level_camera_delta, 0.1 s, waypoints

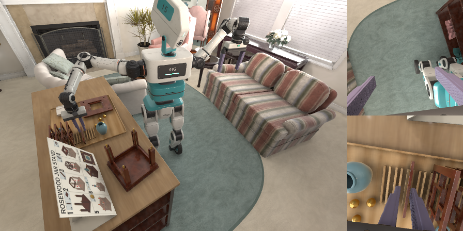R -568 828 738, 0 100 0, -86 0 -51, 20. L 378 450 968, 0 100 0, -93 0 -37, 128. Base. Camera 1716, 4 67 74, 100 -6 0

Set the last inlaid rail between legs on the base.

R485520505500500500500 L500500501 B500500500
